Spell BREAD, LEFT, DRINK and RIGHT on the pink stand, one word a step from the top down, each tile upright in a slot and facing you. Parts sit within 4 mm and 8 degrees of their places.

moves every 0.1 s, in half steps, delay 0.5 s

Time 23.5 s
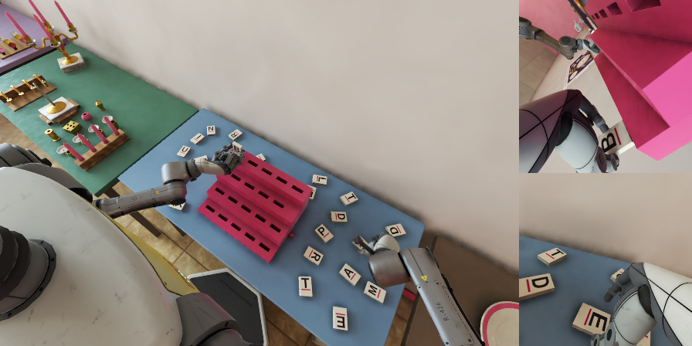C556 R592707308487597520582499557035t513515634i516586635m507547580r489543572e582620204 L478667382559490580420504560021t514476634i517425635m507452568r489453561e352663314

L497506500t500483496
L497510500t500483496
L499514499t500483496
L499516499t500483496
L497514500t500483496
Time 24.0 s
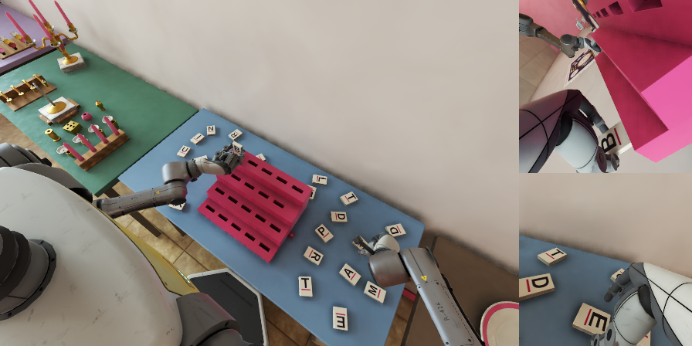C556 R592707308487597520582499557035t513515634i516586635m507547580r489543572e582620204 L478668382559491580420507560021t514476634i516425635m507452568r489453561e352663314

Lt500483496
Lt500483496
Lt500483496
Lt500483496
L499500499t500491498i501508498
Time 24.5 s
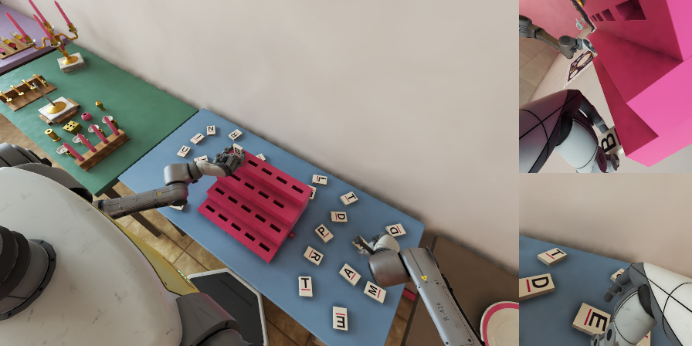C556 R592707308487597520582499557035t513515634i516586635m507547580r489543572e582620204 L478672382559491580420507560021t514476634i516425635m507452568r489453561e353664314

L499504499t500501500i500501500
Li500499500
hold
L497498497t500500499i500499500
L494498494t500501500i500499500
L489496489t499504500i500495500m500500501
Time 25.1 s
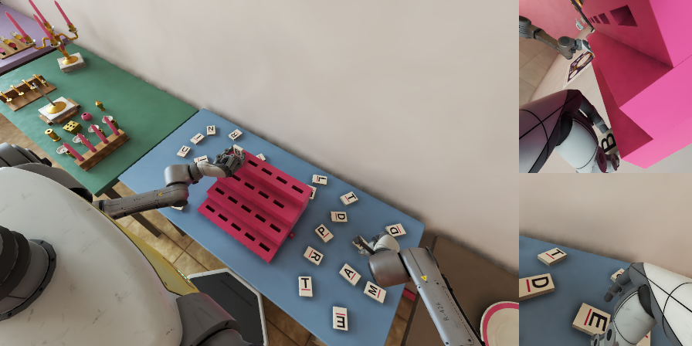C556 R592707308487597520582499557035t513515634i516586635m507547580r489543572e582620204 L478673382559491580420507560022t514477634i516425635m507452568r489453561e353664314

L483494480t499507500i500492500m500501506r500502505
L474484478500502497500i500492500r500503507
L463470478499506496500m500500507r500503507
L450456496497516497500t500501500m500500506r500501505e430436557
L439448522494528497500m500500505r500500504e412390621
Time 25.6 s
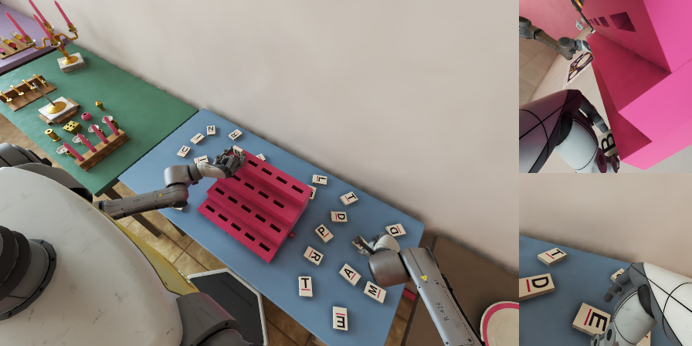C556 R592707308487597520582499557035t513515634i516586635m507547580r489543572e582620204 L477673382559491580420507560025t514479634i516422635m507452568r489453561e352664314

L437452553489536500500m500500503
L441466580483538509500
L455486599479534524500
L471506612476524535500
L485524612473514541500
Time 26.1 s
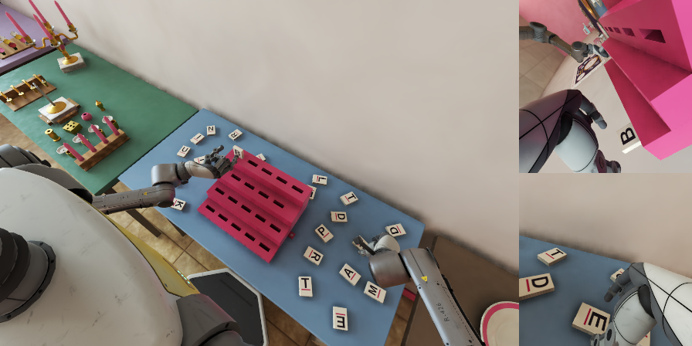C556 R592707308487597520582499557035t513515634i516586635m507547580r489543572e582620204 L469666378565491575425509566036t513485634i516414635m507453578r489457569e342657315

L498538605472506545500
L508548598471498547500
L515556590472494545500
L520564582472490545500
L524570580471488544500
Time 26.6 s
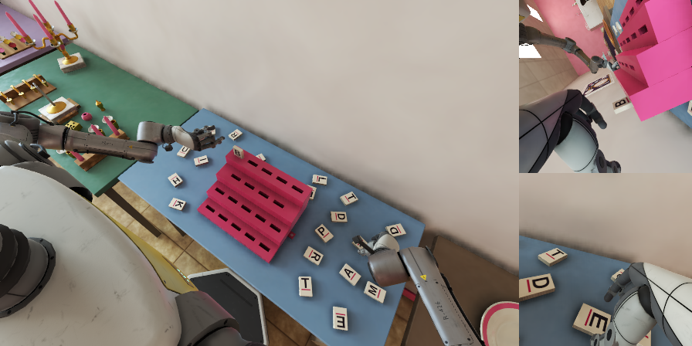C556 R592707308487597520583499557035t513515634i516586635m507547580r489543572e582620204 L458664403582522553444512582036t513485634i516414635m507453580r489456571e336611362

L526576576471486544500
L527582572472486543500
L526582559476488535500
L521576544482490527500
L513564527489492517500e591540505
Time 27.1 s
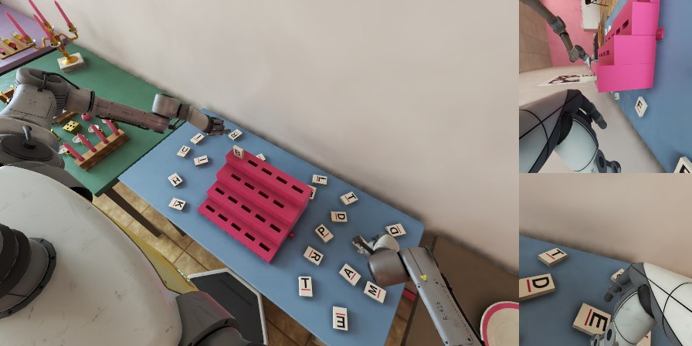C556 R592707308487597520582499557035t513515634i516586635m507547580r489543572e582620204 L460680425565560546437510577036t513485634i516414635m507453580r489456571e353602379

L506546511494496509500
L503526500499498504500
hold
L499502496
hold
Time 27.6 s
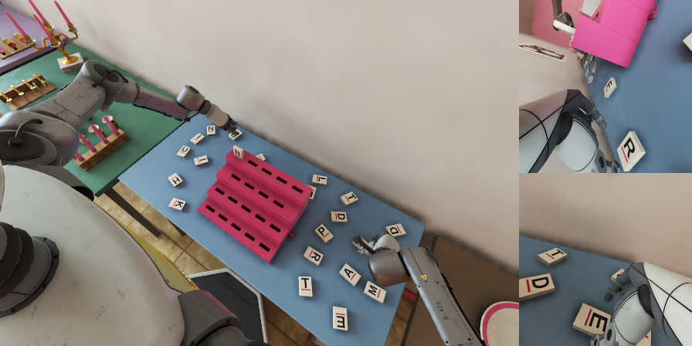C556 R592707308487597520582499557035t513515634i516586635m507547580r489543572e582620204 L466704441538586535427505568036t513485634i516414635m507453580r489456571e388607390

hold
hold
hold
L499496496
hold
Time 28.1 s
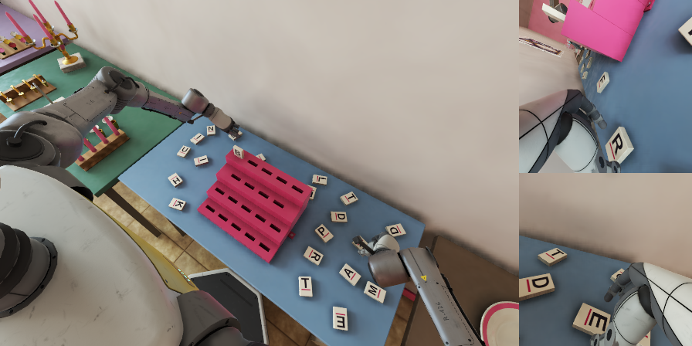C556 R592707308487597520582499557035t513515634i516586635m507547580r489543572e582620204 L466708442536587534426504567036t513485634i516414635m507453580r489456571e392609390

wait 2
L499514499t500498500i500503500
L499526499500498497500t501495500i500507500
L500526497t501491500i500510500
L497514497t501490500i500510500
Lt501491500i500505500
L497502497t499502500i500501500
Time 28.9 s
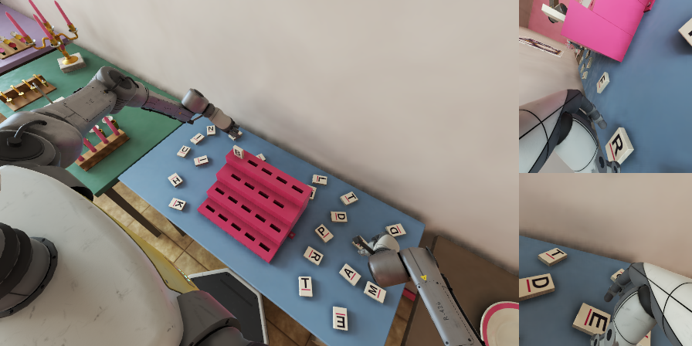C556 R592707308487597520582499557035t513515634i516586635m507547580r489543572e582620204 L466708441536587534426504567036t513485634i516414635m507453580r489456571e391609390

Lt500497499i501507499r500500499
L500500497t500491498i502514497m500500497r500500497
L497494497t501484497i502517496
L497486497t501484497i502515496m500500496r500500497
L499476499500498500500t501487498i501511498m500500497r500500497
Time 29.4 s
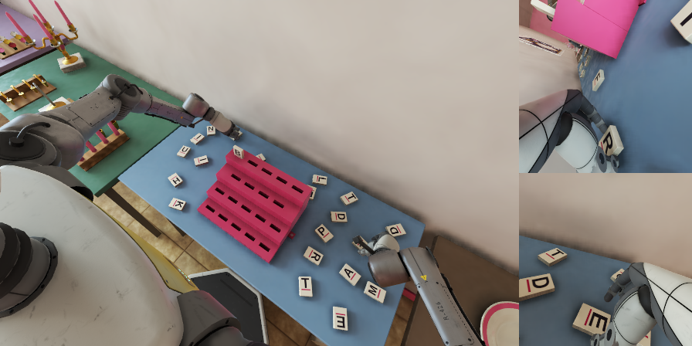C556 R592707308487597520582499557035t513515634i516586635m507547580r489543572e582620204 L466712442537586535426505567023t514477634i516423636m507453580r489456571e393614388

L501466496499494501500t500492499i500507499m500500497r500500497
L507446490493476501500t500492499m500500497r500499497
L514432480486460503500t501492498m500500497r500499497
L518430473480450500500t500491498i501509498m500500497r500499497
L520438469479446499500t501489498i502511497m500500497r500499497
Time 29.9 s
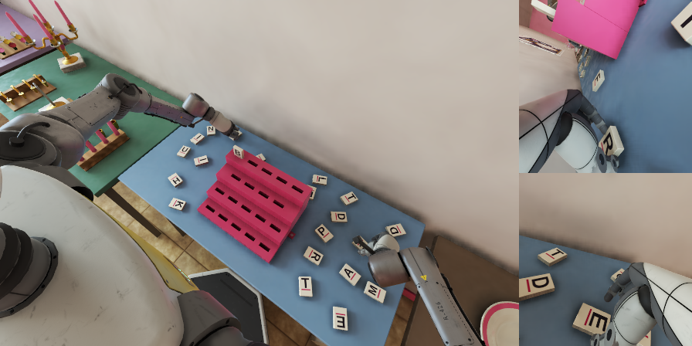C556 R592707308487597520582499557035t513515634i516586635m507547580r489543572e582620204 L466711441537586535426505567021t514477634i517426635m507453576r489456567e392612389

L520446469477446494500t501488498i502513497m500500497
L520450469476446493500t501486497i502514496m500499498r500499498
L518456467476446490500t501484497i502515496m500499498r500499499
L520456466474448489500t501482496i502517495
L518458465474450486500t501482496i502516496
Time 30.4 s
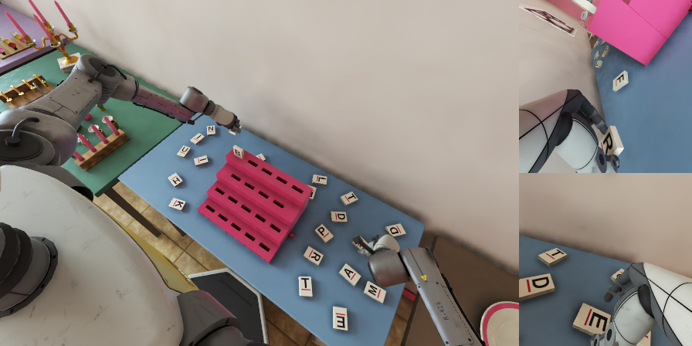C556 R592707308487597520582499557035t513515634i516586635m507547580r489543572e582620204 L469697437524591534409509540022t514477634i516425636m507453571r489455562e380598391

L520458463474450483500t501482496
L518460462474450483500t501482496
L518460462474450480500t501482496
L518462462476450479500t501482496
L518464459476452476500t501482496
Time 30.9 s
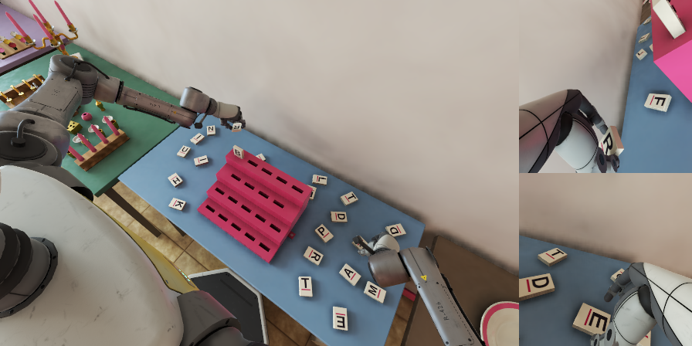C556 R592707308487597520582499557035t513515634i516586635m507547580r489543572e582620204 L474685429517596522403520489022t514477634i516426635m507452568r489454560e368602386

L517464457477452475500t501482496
L515464456477452475500t501482496
L517466455479452473500t501482496e514574463
L517468455480452472500t501482496e522576460
L517470452480452472500t501482496e532582453
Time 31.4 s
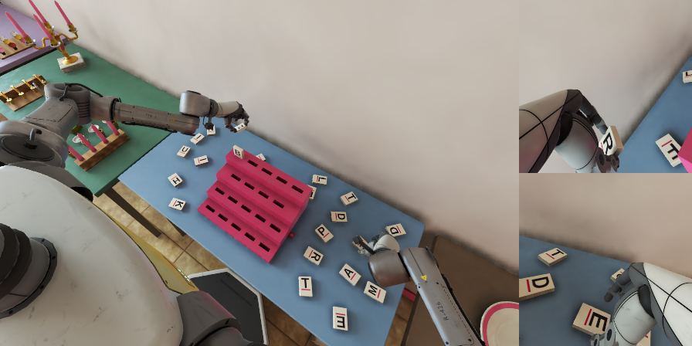C556 R592707308487597520582499557035t513515634i516586635m507547580r489543572e582620204 L480674418526596509423527442022t514477634i516426635m507452567r489454560e362618377

L515470450481452470500t501482496e541584447
L515472448484452470500t501482496e552586442
L514476446487452470500t501482496e562586437
L514478446489450472500t501482496e573584432
L512480445489450472500t501482496e582578426
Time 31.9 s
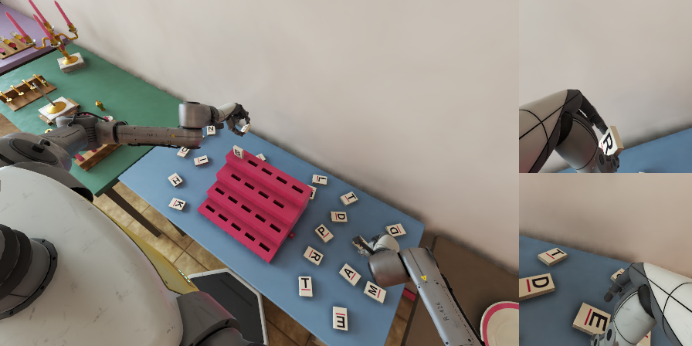C556 R592707308487597520582499557035t513515634i516586635m507547580r489543572e582620204 L484666408544589506458526413022t514477634i516426635m507452567r489454560e363634369

L512482442491450472500t501482496e587570423
L511488441496448473500t501482496e590562420
L510492439497448475500t501482496e591552416
L507498439498448476500t501482496e590542415
L505508441501446476500t501482496e583532416
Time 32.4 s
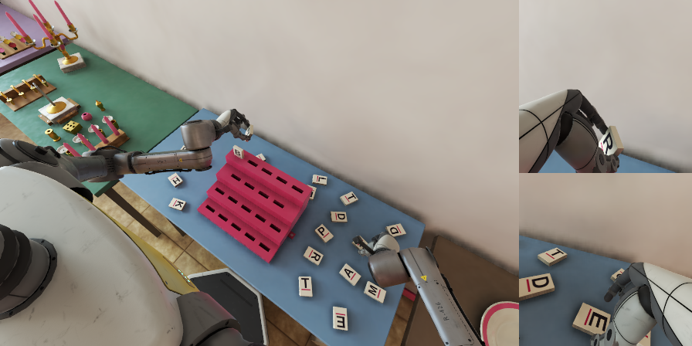C556 R592707308487597520582499557035t513515634i516586635m507547580r489543572e582620204 L489657395564575520512516402022t514477634i516426635m507452567r489454560e380659349

L504520442504446479500t501482496e576524418
L504534448506452483500t501483496e559516426
L503546460506460489500t501482496e542510440
L504546479504476493500t500485497i502514496e525506463
L504536496503488497500t500491499i502509498e511502483
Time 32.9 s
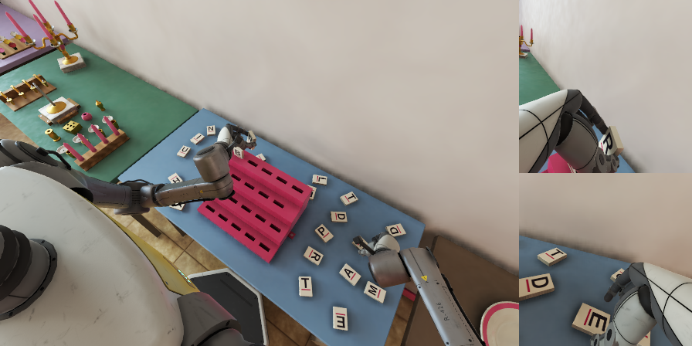C556 R592707308487597520582499557035t513515634i516586635m507547580r489543572e582620204 L490654382564560548559503419022t514477634i516426635m507452567r489454560e401672327

L501520501t500492499i501508499
L500506500t500492499m500500501
Lt500492499r500500501
Lt500492499i501508498
Lt500492499
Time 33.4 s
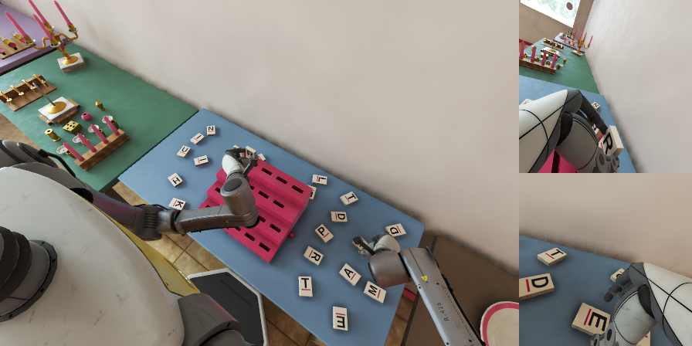C556 R592707308487597520582499557035t513515634i516586635m507547580r489543572e582620204 L490663373550550571583497444022t514477634i516426635m507452567r489454560e410675314

L499504499t500491498
L499512499499500501500t500491498
L499516499t500491498
L499516499t500492499
L499516499t500492499
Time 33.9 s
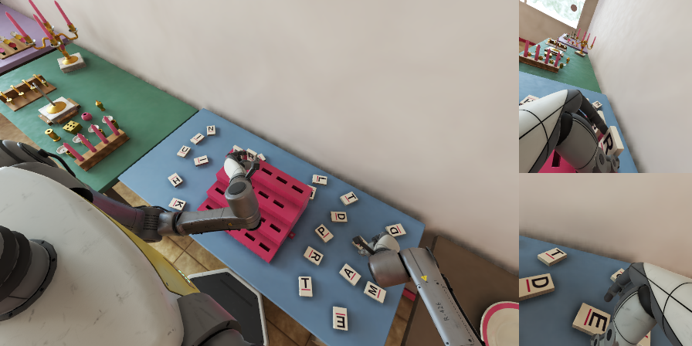C556 R592707308487597520582499557035t513515634i516586635m507547580r489543572e582620204 L490666373548550572584497446023t514478634i516426636m507452568r489454561e410675314

L496516499t500492499
L497512500t499492499i501512498
Lt500493499i501509498r500500499
Lt500492498
L499498499t500492498
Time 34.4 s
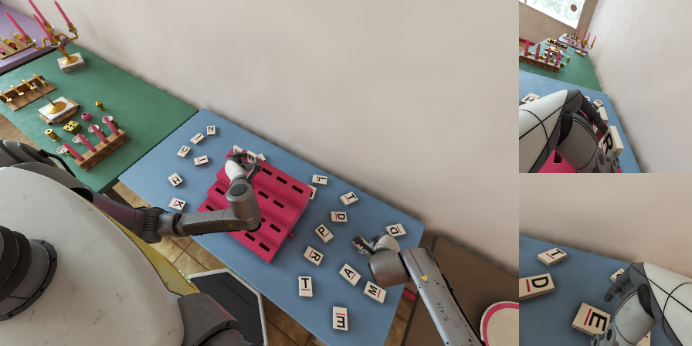C556 R592707308487597520582499557035t513515634i516586635m507547580r489543572e582620204 L490669373548551572584497446022t514477634i516425636m507452568r489454561e409675312

Ri500498500 Lt500492499r500500501
R497502500t500499500i500499500 Lt500492499
R497508500t500506500i500493500m500500499r500500499 Lt500490499i501510498
R497510500t500499500i500499500m500501500 Lt500488498i501512498r500500499
R496510501t500502500 Lt500487497i501514497
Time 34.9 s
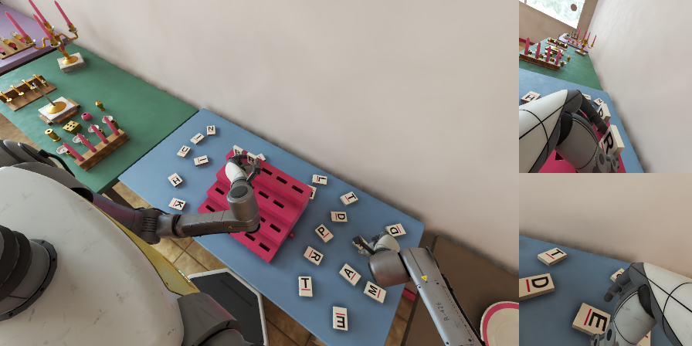C556 R592707308487597520582499557035t513515634i516586635m507547580r489543572e582620204 L490671373548551571584497446022t514477634i516425635m507452568r489454560e409676312

R496510501i500502500m500500501 Lt500486497i502516496m500500499
R497510500 Lt501484496i503518495
R499508499 Lt500483496
R497508497 Lt500483496
R496510499 Lt500486497i502515496
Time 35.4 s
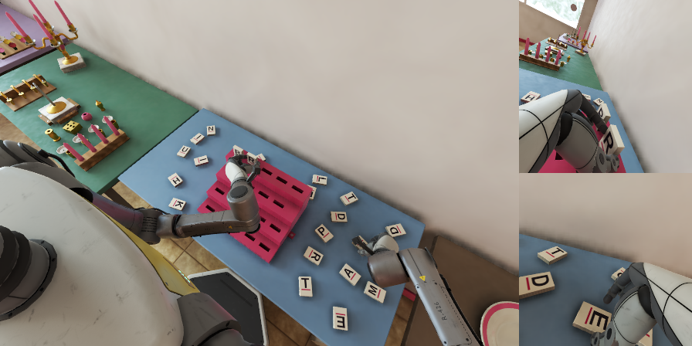C556 R592708308487597520582499557031t513517634i516582635m507547580r489543571e581621204 L490671373548551571584497446022t514476634i516425635m507452568r489454561e409676312

R497510500 Lt500491498i501510498
R497498500 Lt500493499i501508499
Lt500493499m500500501
Lt500492499r500500501
Lt500492499
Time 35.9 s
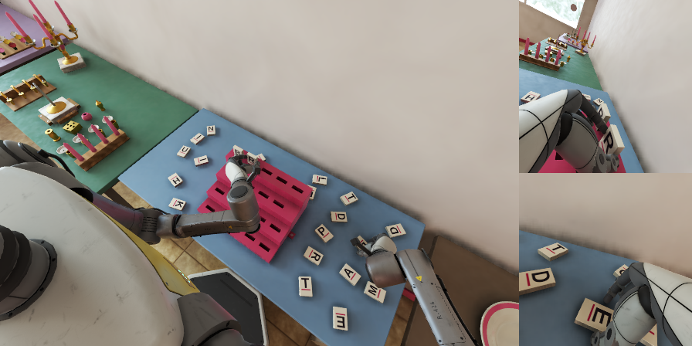C556 R592712308487597520582499557032t513518634i516584635m507547581r489543571e580623205 L490671373548551571584497446021t514476634i517426635m507452567r489454560e409676312

Lt500492499i500509498
Lt500493499
Rt500501500 Lt500493499i501508498
Rt501504500i500496500 L497502500t500497499i501503499
R499500499t501508500i500493500 L497506500t500499500i501500500
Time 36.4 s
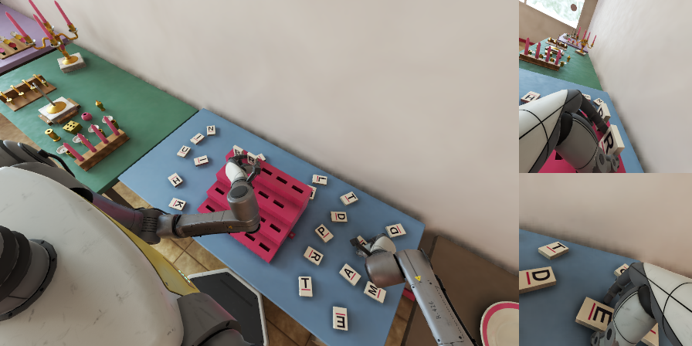C556 R592712308487597520582500557032t513518634i516584635m507547581r489543571e580623205 L490671373548551571584497446022t514477634i517425636m507452568r489454561e409676312

Rt502510500i500490500 L497506500t500501500i500499500
Rt500504500i500497500m500500499 Li500499500
Rt501509498i501492498m500500497r500501498 L497498497t500501500i500499500
Rt501515496i502486496m500500496r500500497 L494498494t500502500i500498500
R499496501t501517496i502485496r500500497 L489496486t499505500i500494500m500500502r500501501
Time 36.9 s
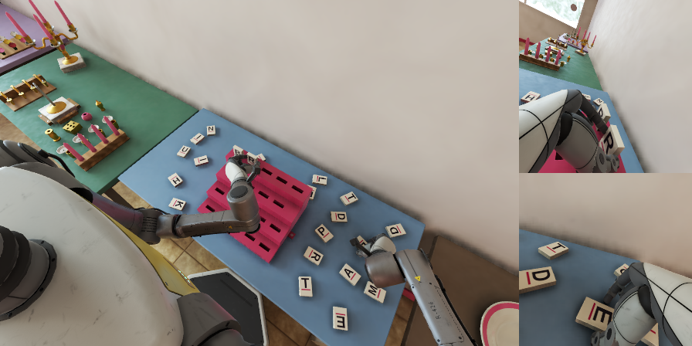C556 R592712308487597520582499557030t513518634i516583635m507547581r489543571e580623205 L490671373548551571584497446023t514477634i517425636m507452568r489454561e409676312

R497488500t501517496i501485496m500500497r500500497 L481494479t499507500i500491500m500501506r500502505
R497480500500502503500t501513498i501489498m500500497r500500497 L474482469504504501500m500500506r500503507
R494476500501502507500t500508499i500494499m500500497r500501497 L469468461510512501500t500502500m500500506r500502507e462502499
R487472501502508521500t500507499m500500497r500501497 L469458463518522504500i499499500m500501506r500500505e436498519
R480466503500516540500t500507499m500500497r500501497 L472454472530534507500r500500503e417496516
